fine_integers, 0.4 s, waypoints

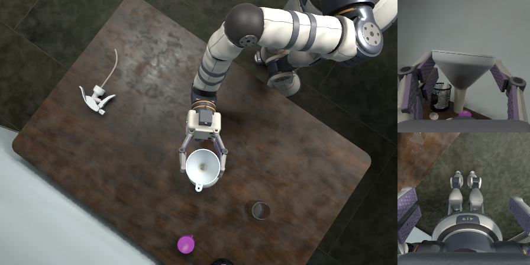R 281 17 344, 0 0 -100, 0 -100 0, 120. L 440 450 223, 18 92 36, 96 -24 12, 77. Camera 464 515 1252, -3 -14 -99, -99 16 0
28089,1737,34354,-31411,7,-51,11999,44007,45032,22301,-10109,-9434,-16300,7744

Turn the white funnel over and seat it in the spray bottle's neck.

28081,1706,34329,-31409,8,-38,12000,43497,45014,20901,-9896,-9289,-16255,7306
